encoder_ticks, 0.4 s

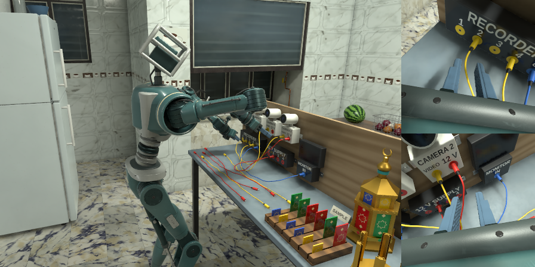R joints 108 37 -117 117 43 -83 -69, 542 -189 246, 75 -28 -60, -36 -93 -1, 27. L joints 89 33 -122 96 25 -65 -67, 601 213 98, 76 24 -61, 30 -95 0, 24. Torso joints 427. Base. Camera -339 -1305 663, 39 87 -29, 91 -41 0
3275,2465,721,3382,2538,1103,1265,27,3061,2423,656,3144,2333,1303,1291,24,427,0,0,2048

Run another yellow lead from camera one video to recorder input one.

3196,2483,704,3350,2574,935,1457,24,2977,2269,737,3056,2458,1012,1450,24,428,0,0,2048
